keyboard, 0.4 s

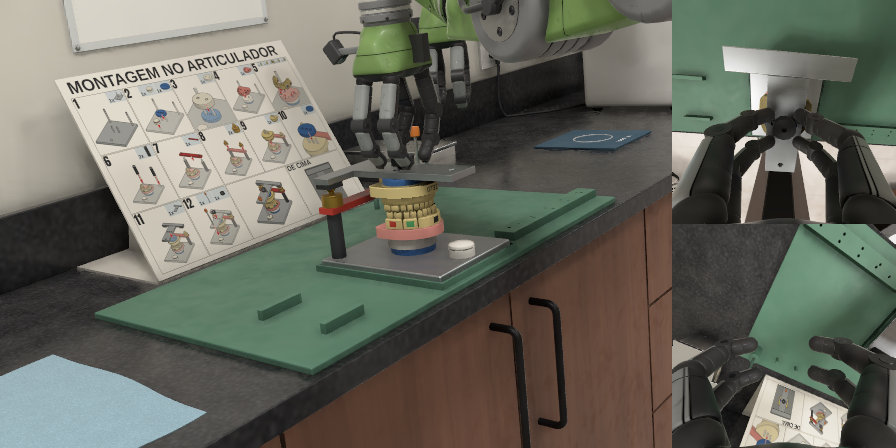R 147 182 1297, 0 100 0, -20 0 -98, 51, tips 19 -34 133, 18 33 133, -18 34 133, -18 -33 133. L 53 188 1017, 0 100 0, 63 0 78, 21, tips 19 18 146, 18 -18 146, -18 -18 147, -18 18 146. Base. Camera 327, -3 25 97, 99 13 0

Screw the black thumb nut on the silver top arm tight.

R> x1 L> q46
